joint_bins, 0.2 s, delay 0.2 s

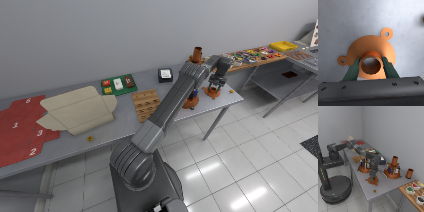R joints 64 77 17 0 85 -3, 336 -718 22, 0 0 -100, -87 -49 0, 51. Torso joints 418. Base. Head -26 49. Camera -99 -37 636, 58 -28 -76, -43 -90 0

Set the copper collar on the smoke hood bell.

128 121 118 128 146 130 107 128 128 128 128 128 128
